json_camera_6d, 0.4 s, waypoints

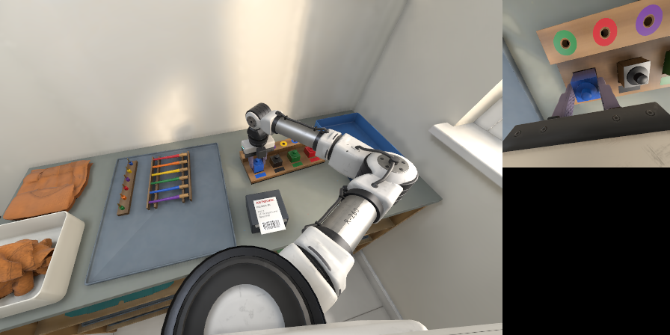R 24 -19 765, 0 62 79, 94 -27 21, 40. Base. Camera 1462, 0 -63 -78
{"arm": {"position": [0.024, -0.019, 0.765], "rotation": [-0.336, -0.740, 0.583, 0.942, -0.265, 0.206], "gripper": 0.040}, "base": [0.000, 0.000, 0.000]}

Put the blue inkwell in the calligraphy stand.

{"arm": {"position": [0.024, -0.010, 0.776], "rotation": [-0.336, -0.740, 0.583, 0.942, -0.265, 0.207], "gripper": 0.030}, "base": [0.000, 0.000, 0.000]}
